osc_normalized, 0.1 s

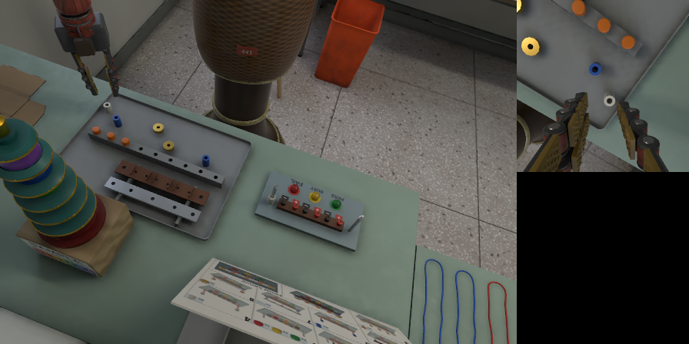R 421 -339 106, 0 2 -100, 34 -94 -2, 34. Base. Camera 1016 -1 743, -53 8 -84, -6 99 13

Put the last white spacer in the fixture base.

[-0.006, -0.013, -0.061, -0.002, 0.008, -0.015, 0.48, 0.000, 0.000, 0.000]
